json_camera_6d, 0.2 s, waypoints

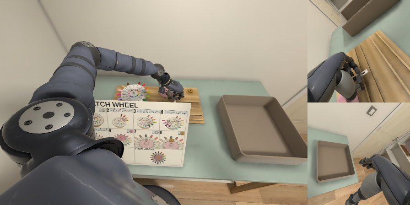R 422 53 249, 0 62 78, 68 -57 46, 96, tips 15 -12 123, 21 106 124, 4 106 125, -13 107 122, -28 104 102. L 123 -18 791, 1 62 78, -100 2 0, 0, tips 18 -35 106, 19 -55 108, 6 -43 70, -10 -41 62, -21 -39 57. Base. Head 43 51. Camera 645, 0 -62 -78
{"right": {"position": [0.422, 0.053, 0.249], "rotation": [-0.736, -0.529, 0.422, 0.677, -0.575, 0.460], "gripper": 0.096, "thumb": [0.015, -0.012, 0.123], "index": [0.021, 0.106, 0.124], "middle": [0.004, 0.106, 0.125], "ring": [-0.013, 0.107, 0.122], "little": [-0.028, 0.104, 0.102]}, "left": {"position": [0.123, -0.018, 0.791], "rotation": [0.018, 0.782, -0.623, -1.000, 0.022, -0.001], "gripper": 0.000, "thumb": [0.018, -0.035, 0.106], "index": [0.019, -0.055, 0.108], "middle": [0.006, -0.043, 0.070], "ring": [-0.010, -0.041, 0.062], "little": [-0.021, -0.039, 0.057]}, "base": [0.000, 0.000, 0.000], "head": [0.742, 0.897]}

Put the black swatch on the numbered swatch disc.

{"right": {"position": [0.422, 0.053, 0.249], "rotation": [-0.736, -0.529, 0.422, 0.677, -0.575, 0.460], "gripper": 0.096, "thumb": [0.015, -0.012, 0.123], "index": [0.021, 0.106, 0.124], "middle": [0.004, 0.106, 0.125], "ring": [-0.013, 0.107, 0.122], "little": [-0.028, 0.104, 0.102]}, "left": {"position": [0.109, -0.030, 0.786], "rotation": [0.027, 0.782, -0.623, -1.000, 0.029, -0.007], "gripper": 0.000, "thumb": [0.018, -0.037, 0.106], "index": [0.019, -0.054, 0.107], "middle": [0.006, -0.043, 0.071], "ring": [-0.010, -0.041, 0.063], "little": [-0.022, -0.039, 0.057]}, "base": [0.000, 0.000, 0.000], "head": [0.740, 0.896]}
